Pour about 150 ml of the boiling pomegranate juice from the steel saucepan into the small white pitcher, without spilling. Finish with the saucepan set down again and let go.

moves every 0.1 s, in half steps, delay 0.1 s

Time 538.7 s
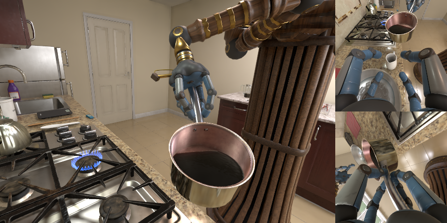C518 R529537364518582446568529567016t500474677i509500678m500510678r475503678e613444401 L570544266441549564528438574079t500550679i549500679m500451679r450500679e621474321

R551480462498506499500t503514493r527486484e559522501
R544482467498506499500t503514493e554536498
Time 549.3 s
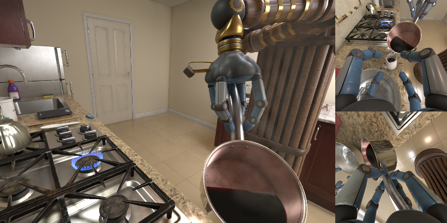C518 R548537345511595472572512569017t500472678i508499677m497508677r474500679e638455402 L569544266441550564528438574079t500550679i549500679m500451679r450500679e621474321

Rt502518491
Rt502518491
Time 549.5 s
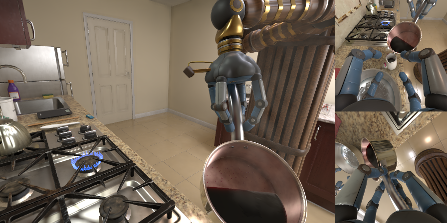C518 R548537345511595472572512569017t500472678i508499677m497508677r474500679e638455402 L569544266441550564528438574079t500550679i549500679m500451679r450500679e621474321

Rt502518491
Rt502518491r525499487
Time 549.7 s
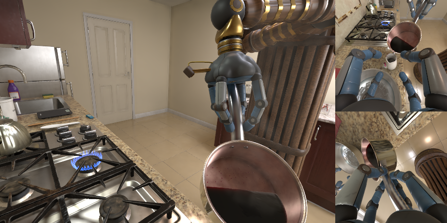C518 R548537345511595472572512569017t500472678i508499677m497508677r474500679e638455402 L569544266441550564528438574079t500550679i549500679m500451679r450500679e621474321

Rt502518491
Rt502518491
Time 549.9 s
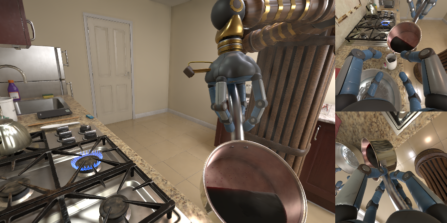C518 R548537345511595472572512569017t500472678i508499677m497508677r474501679e638455402 L569544266441550564528438574079t500550679i549500679m500451679r450500679e621474321

Rt502518491i461497464
R501488507490500501500t502518491m503460463 L503494506
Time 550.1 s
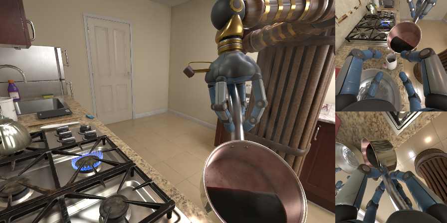C518 R548537345511595472572512569017t500472678i508499677m497508677r474501679e638455402 L569544266441550564528438574079t500550679i549500679m500451679r450500679e621474321

R500486512487498502500t502518490 L506492506
R501482519485498503500t502518490 L510488503
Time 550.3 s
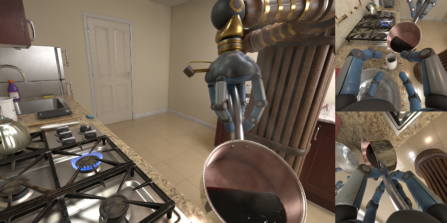C518 R548536345510595471571513569017t500472678i508499677m498508677r474501679e638455402 L570544266441549564528438574079t500550679i549500679m500451679r450500679e621474321

R501476528482496504500t502518491 L514482503
R492478539477494503500t502518491 L520476505
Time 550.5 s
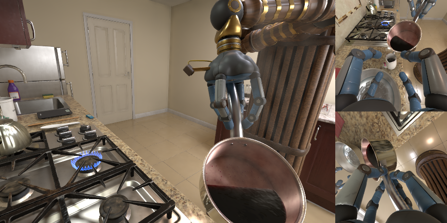C518 R548535347510594468571516569017t500472678i508499677m498509677r474501679e639454403 L571543266441550564528438574079t500550679i549500679m500451679r450500679e621473321

R475484553475492504500t502518491 L524472502
R453494563474490502500t502518491 L528468499e524492486
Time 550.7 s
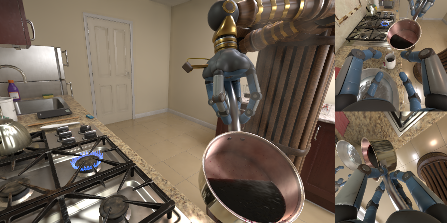C518 R546534351509592463568521570017t500472678i508499677m498509677r474501679e640452404 L573541266441549564528438574079t500550679i549500679m500451679r450500679e621472321

R432504568472488501500t502518491e421492481 L530466500e529480484
R421512568470490500500t502518491e400498478 L531464499e530478483
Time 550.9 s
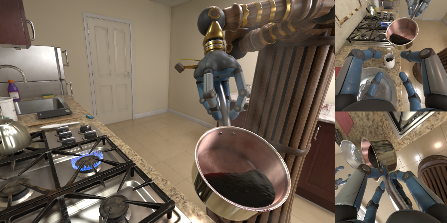C518 R541534357511590457565526571017t500472678i508499677m498509678r474501679e637451403 L576537265441549564528439574079t500550679i549500679m500451679r450500679e622469321

R418514569471490498500t502518491e390502480 L531464499e532478484
R421514568473492499500t502518491e385508484 L531466499e532484484
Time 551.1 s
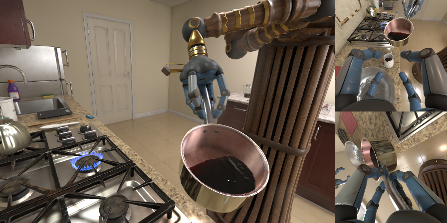C518 R531537364513586450562532572017t500472678i508499677m498509678r474501679e627450401 L579534264441550564528439574079t500550679i549500679m500451679r450500679e624465320

R420512565476494498500t502518491e382512489 L531466499e529488484
R419514563476496498500t502518491e379518495 L528470499e528492486
